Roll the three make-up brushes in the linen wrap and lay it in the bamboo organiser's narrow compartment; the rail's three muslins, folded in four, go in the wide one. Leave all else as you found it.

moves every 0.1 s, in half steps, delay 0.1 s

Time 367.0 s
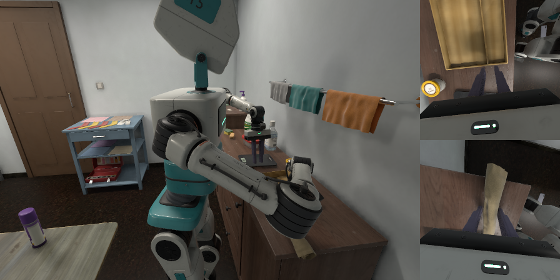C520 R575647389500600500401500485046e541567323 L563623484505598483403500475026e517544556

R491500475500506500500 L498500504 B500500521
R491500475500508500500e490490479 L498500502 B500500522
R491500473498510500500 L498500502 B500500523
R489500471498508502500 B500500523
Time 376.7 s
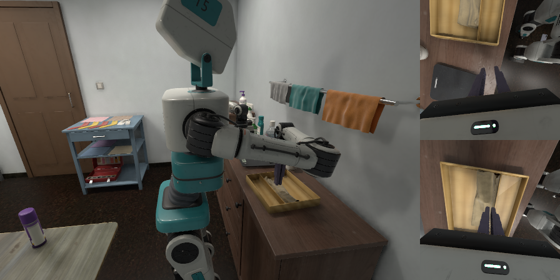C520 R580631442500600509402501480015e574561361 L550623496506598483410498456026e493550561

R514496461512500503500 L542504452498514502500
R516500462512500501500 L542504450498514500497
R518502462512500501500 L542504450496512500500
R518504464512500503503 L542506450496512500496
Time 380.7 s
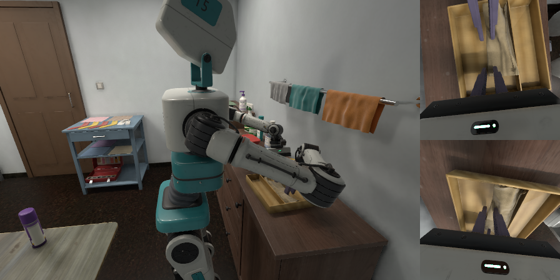C520 R593644442495593535402503480020e569572349 L589644467504593465402497480019e530568539

R500510500 L500508500
R500508500 L500508500
hold
hold
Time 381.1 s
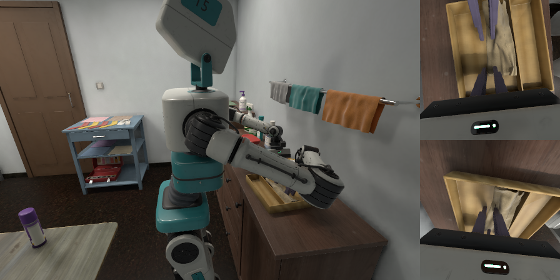C520 R593645442495593535402503480020e568572350 L589645467505593465402497480019e530569539

hold
hold
hold
hold
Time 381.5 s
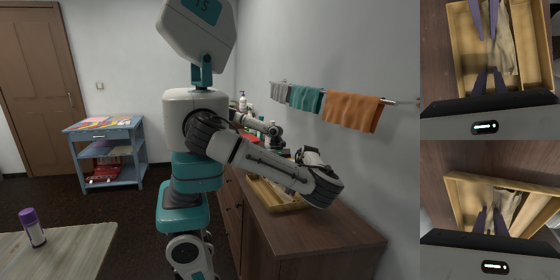C520 R593645442495593535402503480020e568572349 L590645467505593465402497480019e530569539

R500502500500500500480 L500504500500500500481
hold
hold
hold
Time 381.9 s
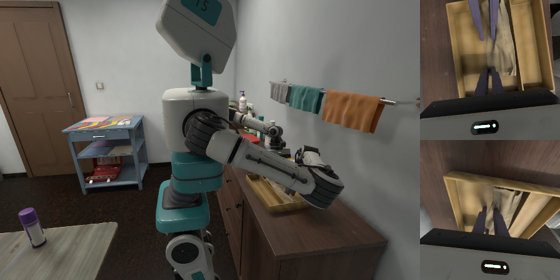C520 R593645442496593535402503480014e568572349 L590645467505593464402497480002e530569539

hold
hold
R500500500
hold
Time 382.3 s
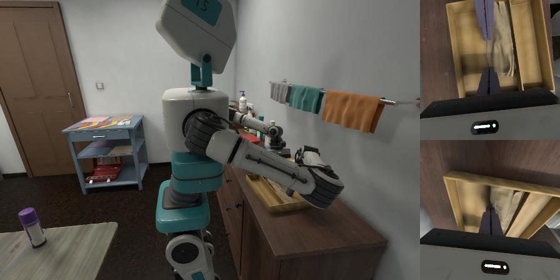C520 R593645442495593535402503480002e568572349 L590645467505593464402498480002e530569539

hold
hold
hold
hold
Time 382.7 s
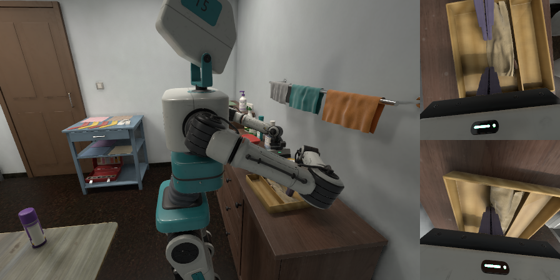C520 R593645442496593535402503480002e568572349 L590645467505593464402498480002e530569539

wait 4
R502494502 L500496502
R506488503 L504490502
R513488508 L511490505
R519494512 L519494510
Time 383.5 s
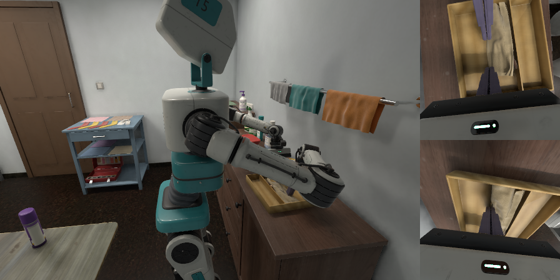C520 R594644443496593535402503480002e569571350 L591644468505593465402497480002e530568538

R523498513 L523496513
R525498513 L521498512
R525498513 L521500512
R525500513 L523500513
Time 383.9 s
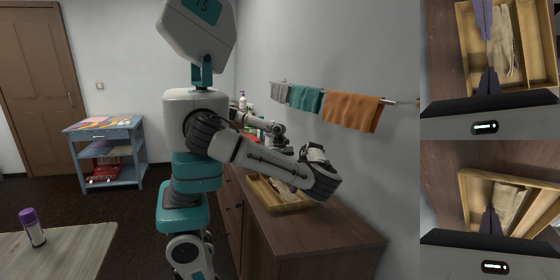C520 R600643446495594535402502480002e570571355 L595643470504593464402497481002e532568537

R525500513 L523500513
R525500511 L523500511
R525500509 L523500511
R525502509 L521500510
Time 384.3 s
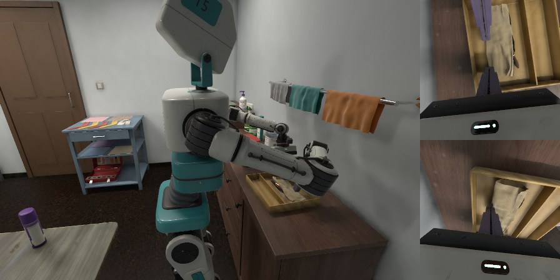C520 R605643448495594535402502480002e571570360 L601643473504593464402497480002e534568535

R519502508 L517502506
R511502505 L511502505
R506500503 L506500503
hold
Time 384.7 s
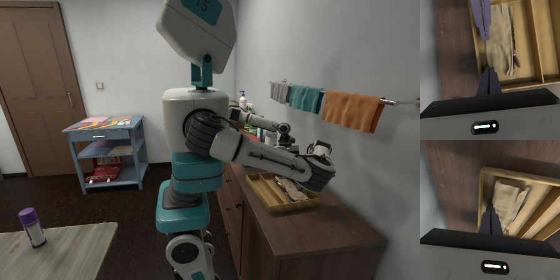C520 R608643450495593535402503480002e571570363 L603643474505593464402497480002e535568534

hold
hold
hold
hold
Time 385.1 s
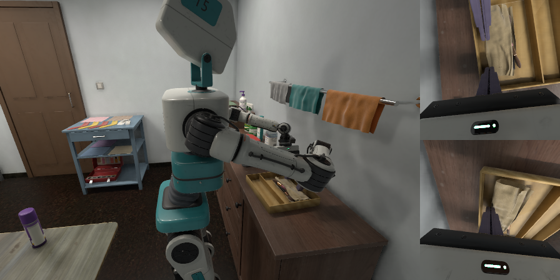C520 R608643450495593535402503480002e571570363 L603643474505593465402497480002e535568534

hold
hold
hold
hold
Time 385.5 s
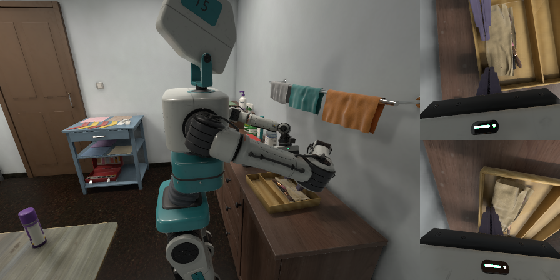C520 R608643450495593535402503480002e571570363 L603643474505593465402497480002e535568534

hold
hold
hold
hold
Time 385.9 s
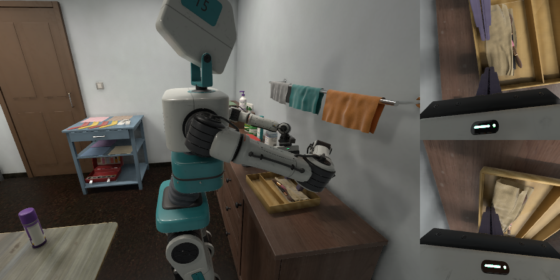C520 R608643450495593535402503480002e571570363 L603643474505593465402497480002e535568534

hold
hold
hold
hold
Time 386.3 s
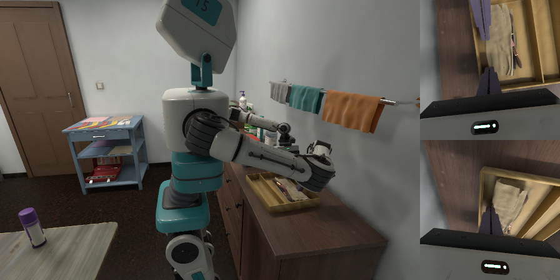C520 R608643450495593535402503480002e571570363 L603643474505593465402497480002e535568534

hold
hold
hold
hold
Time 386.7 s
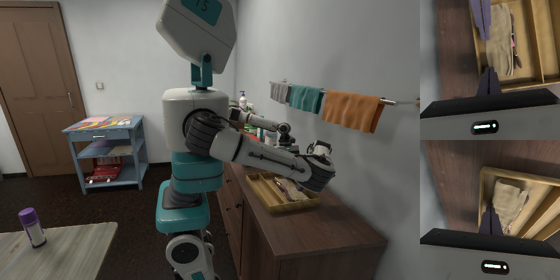C520 R608643450495593535402503480002e571570363 L603643474505593465402497480002e535568534

hold
hold
hold
hold
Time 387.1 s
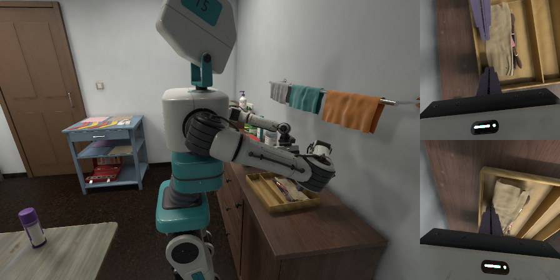C520 R608643450495593535402503480002e571570363 L603643474505593465402497480002e535568534

hold
hold
hold
hold
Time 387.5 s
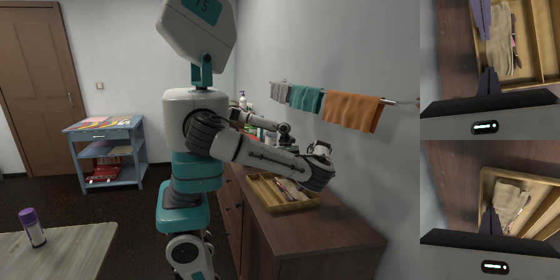C520 R608643450495593535402503480002e571570363 L603643474505593465402497480002e535568534

hold
hold
hold
hold
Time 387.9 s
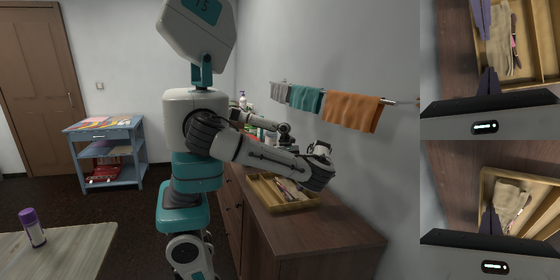C520 R608643450495593535402503480002e571570363 L603643474505593465402497480002e535568534

hold
hold
hold
hold
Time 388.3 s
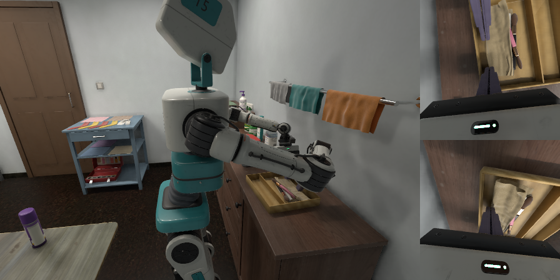C520 R608643450495593535402503480002e571570363 L603643474505593465402497480002e535568534

hold
hold
hold
hold
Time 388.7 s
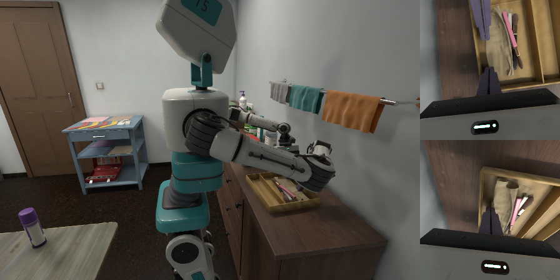C520 R608643450495593535402503480002e571570363 L603643474505593465402497480002e535568534

hold
hold
hold
hold
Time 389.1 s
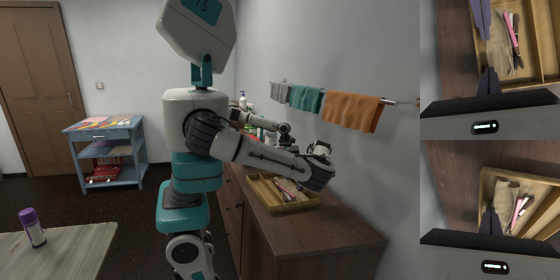C520 R608643450495593535402503480002e571570363 L603643474505593465402497480002e535568534

hold
hold
hold
hold
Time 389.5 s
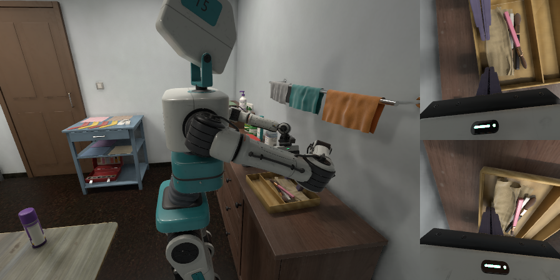C520 R608643450495593535402503480002e571570363 L603643474505593465402497480002e535568534

hold
hold
hold
hold
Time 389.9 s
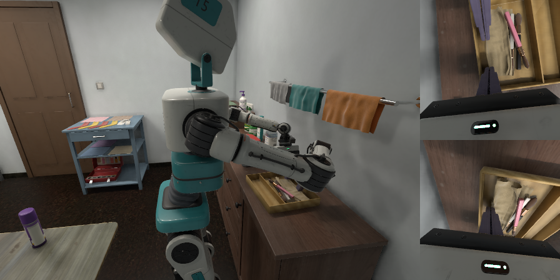C520 R608643450495593535402503480002e571570363 L603643474505593465402497480002e535568534

hold
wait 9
R502490500501502494500 L502490500500498496500
R504478500503504490500 L504478500501496490500
R506472501504506486500 L508470501502494486500
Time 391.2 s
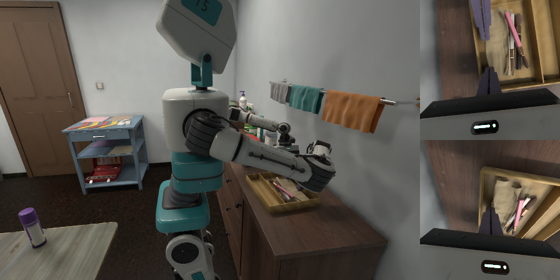C520 R608642450499593536402506481002e571569361 L604642474507593465402500479002e534567535

R512472501502506484500 L512472501502494482500
R520476504502506482500 L518478504502494482500
R524482505502506484500 L522482504502492484500
R520488504501506488500 L520488504501494488500e493492509
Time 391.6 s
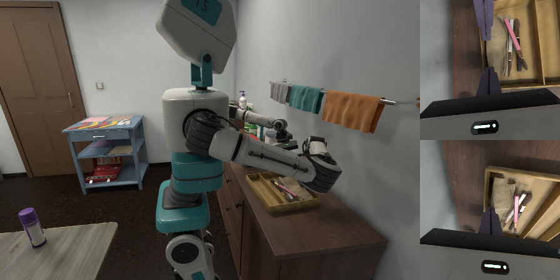C520 R612636450512592537403518486002e572567358 L607636475521592467404513475002e531565539

R514492504501504490514 L514494502501498490514e497492506
hold
R502500500
L500500502
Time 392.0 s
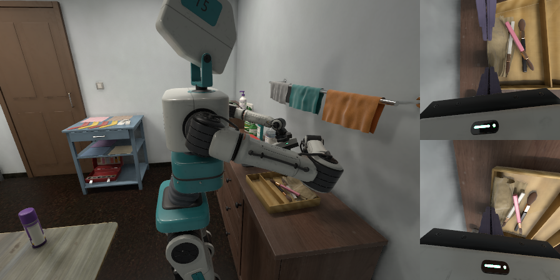C520 R614635451518591537404524489002e572567357 L609635475527591468405518473010e531564540

hold
L500500500
hold
hold
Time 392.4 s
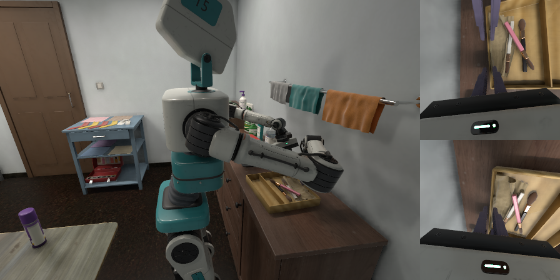C520 R614635451518591537404524488016e572567357 L609635475527591468405518473016e531564540

R500498500500500500503 L500498500
R498486498 L498488502
R494474497500500500507 L496478504
R486476496496500502500 L491474509502500502500
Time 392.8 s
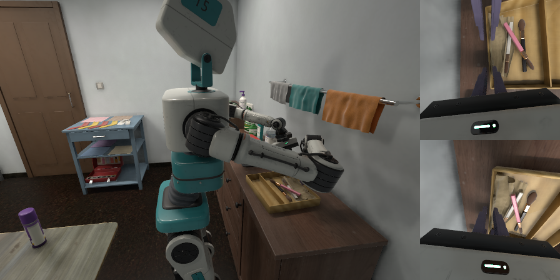C520 R614633451518591537404524488026e572565356 L609633475527591468405518473016e530563541

R478484498491498505507 L484474514504500504500
R470490501487498509500 L479480524505502509500
R464494500483498508508 L476488532505502509503
R458498501483496508500 L474492531505502509500
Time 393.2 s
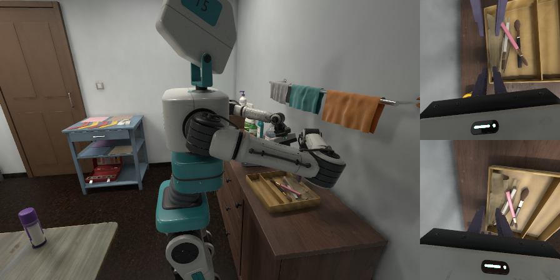C520 R608629450514594531403519486040e573562360 L605628480523593471405515474016e528560543

R454498501483496508506 L474494531505502509500
R456500501483498508500 L476496534505502507500
R457502503483498508504 L476498536505502507500
R460504502483498508500 L476498536503502506500
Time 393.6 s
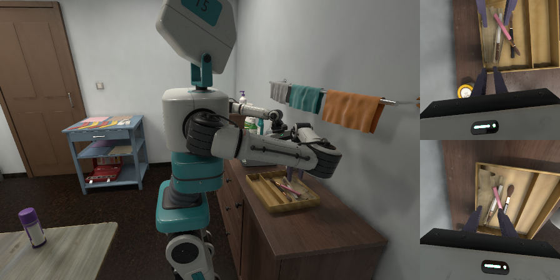C520 R599629451507598518402511482051e574560367 L599627487517595474404511476019e525558546

R462506502483500506504 L476498534504502504500
R464510502483500506500 L476498534504502504500
R464512502483498506500 L478500534504502504500
R472512501487498505500 L483500526502500504500
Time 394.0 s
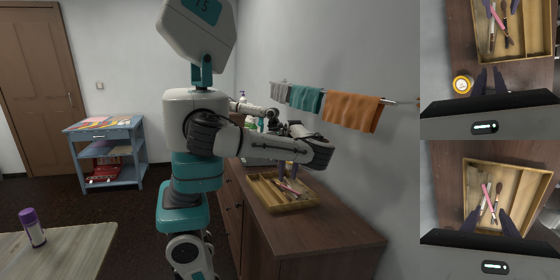C520 R590631451502600505402503480054e574559375 L594627495513596476403508478019e520556550

R482508502492500503500 L488500517
R492504501
hold
hold
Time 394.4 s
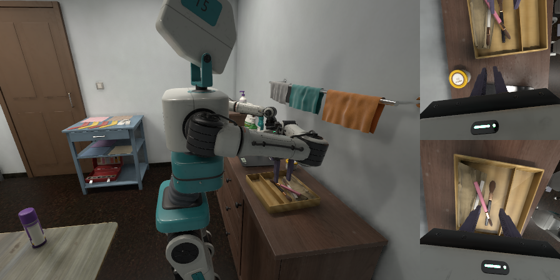C520 R587632451500600500402500480054e573559377 L592627498512596477403507478019e519556551

R505498489502500500497 L500500500502500500503
R510496479504500498500
R517494472508500497500 L500500500
R522494468510500497500 L500500498
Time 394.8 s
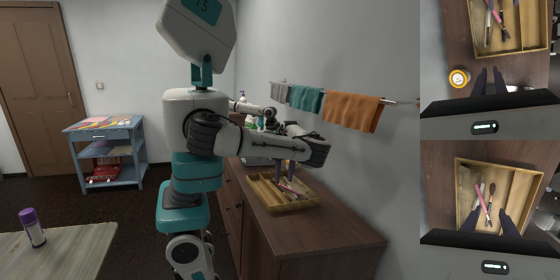C520 R588632448501600503402502480054e574559371 L592627498512597478403507478019e519556551

R524496466510500497488 L505502489498500500500
R524498466508500497481 L509502477496500500500
R526500469508500497500 L514504467494500497500
R527500471510502497496 L516506462494500495500
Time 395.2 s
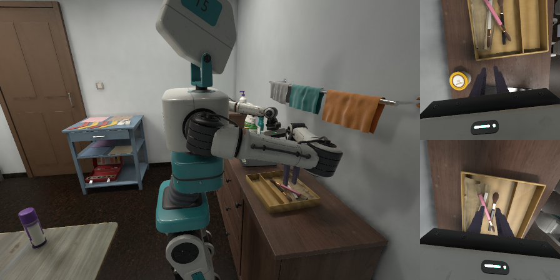C520 R593631441504599510402506480032e574560360 L593627494512596476403507478022e521557549

R531500471510502497500 L516508462494498495500
R531502471510500497497 L516510462494498495500
R533506474509500495500 L516516462492498495500
R533510475509502495497 L516520464492500495500
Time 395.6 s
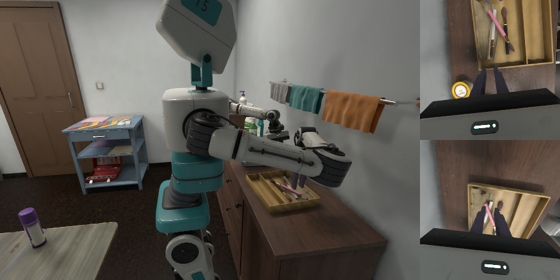C520 R600631434507598518402510481025e572561350 L597629485516595471403509476022e525560546

R530516481511502495500 L515524470494500495500
R530522485511500495500 L515530474
R521530490506500497500 L512536481
R512536497 L509536489
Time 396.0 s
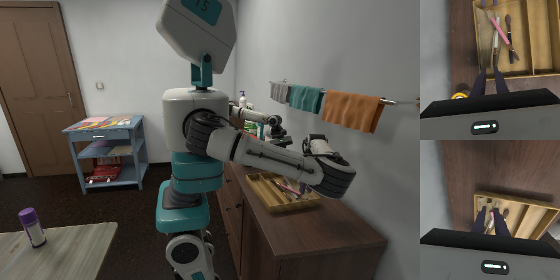C520 R607635430510596525403515483022e570564345 L601635479518593468404510476022e528564543

R506530501 L504530496
R500520502 L502518498e502504496
R500510500 L502508500e502494500
Le502496500
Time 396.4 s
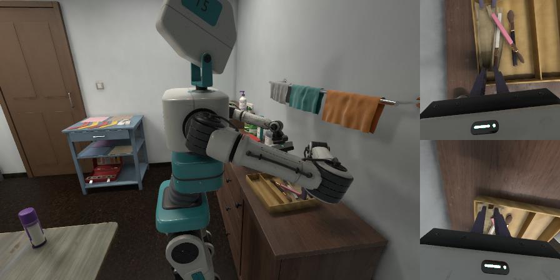C520 R608641430510596525403515483022e570566346 L602641478518593468404510476022e529565541

L500500500
hold
hold
hold
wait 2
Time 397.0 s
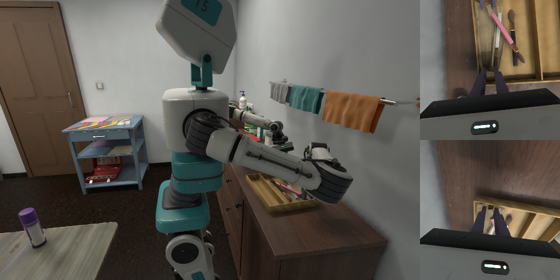C520 R608641430511596525403515483022e570566346 L602641478518593468404511476022e528565541

R500506500 L500504500
R500510500 L500510500
R498512502 L500512500
R500510500 L500510500
R500510500 L500510500
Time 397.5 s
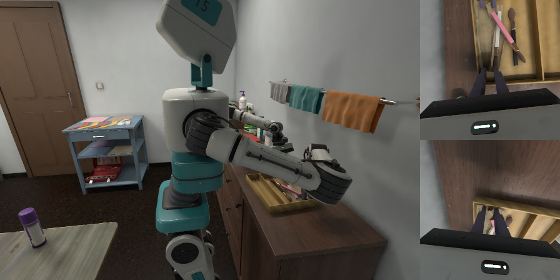C520 R608643430511596525403515483022e569567346 L602643478518593468404511476022e528566541

R500508500 L500508500
R500506500 L500506500
hold
hold
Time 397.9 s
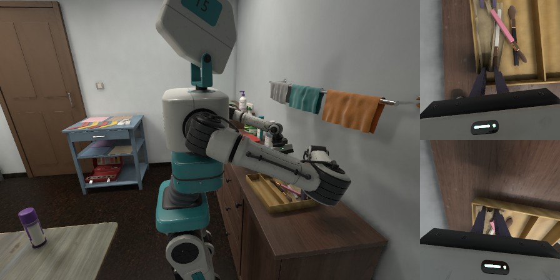C520 R608645430510596525403515483022e569568346 L602644478518593468404511476022e528567541

hold
hold
hold
R500500500502500500490 L500500500500500500490
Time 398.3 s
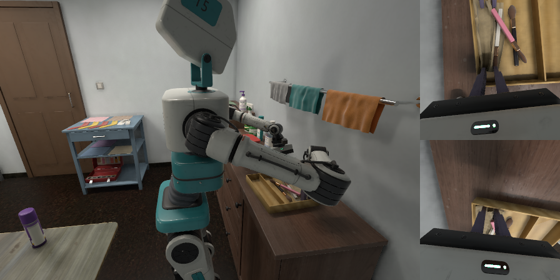C520 R608645430511596525403515483022e569568346 L602644478518593468404511476022e528567541

R500500500502500500490 L500500500500500500490
R500500500500500500490 L500500500500500500490
hold
R500500500500500500493 L500500500500500500494
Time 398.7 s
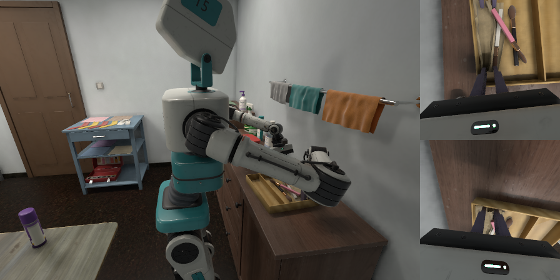C520 R608645430510596526403515483012e569568346 L602644478518593468404511476012e528567541

R500500500500500500494 L500500500500500500494
R500500500500500500494
L500500500500500500495
R500500500500500500495
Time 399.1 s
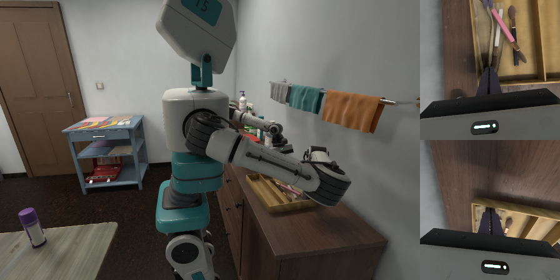C520 R608645430510596526403515483003e569568346 L602644478518593468404511476002e528567541

hold
hold
hold
hold
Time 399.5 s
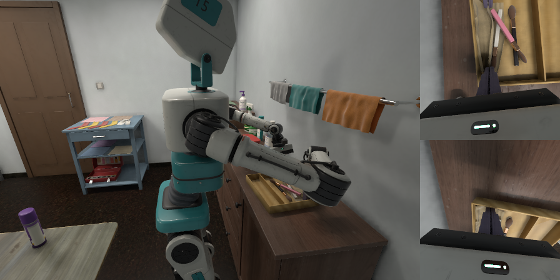C520 R608645430510596526403515483002e569568346 L602644478518593468404511476002e528567541

hold
hold
hold
hold
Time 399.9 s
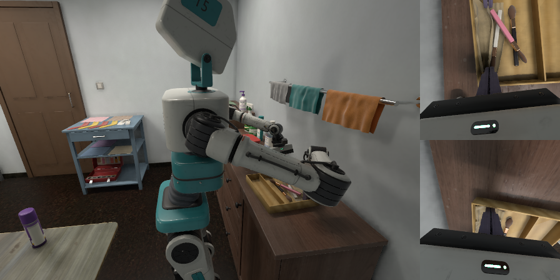C520 R608645430510596526403515483002e569568346 L602644478518593468404511476002e528567541

hold
hold
hold
R506490503500502496500 L502488500502498496500
R514478504501502492500 L504476500503496492500
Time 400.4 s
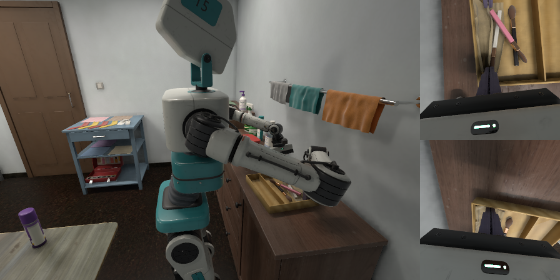C520 R608645430511596526403515483002e569567346 L602644478519593469404511476002e528566541

R517468506501502490500 L506466503505496491500
R517462506501502490500 L506460503505496489500
R514460504501504488500 L502456500505496489500
R508458501501504488500 L500458502503496488500
